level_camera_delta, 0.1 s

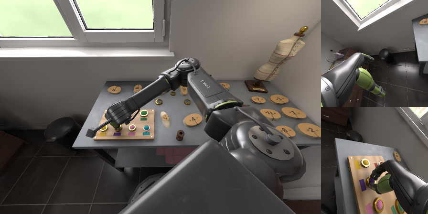R -222 479 282, -1 100 0, -72 -1 70, 13, tips 14 32 125, 23 60 125, 6 60 125, -10 40 66, -21 39 60. L -572 161 13, 0 100 0, 57 0 -82, 96, tips 15 12 123, 21 -106 124, 4 -106 125, -13 -107 122, -28 -104 102. Base. Head -35 49. Camera 522, 0 76 65, 100 0 0

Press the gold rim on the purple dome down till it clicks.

R502507499499500499501t500501500i501501501m500502501r500500500l500500500 L500500500500500500500 B500500500
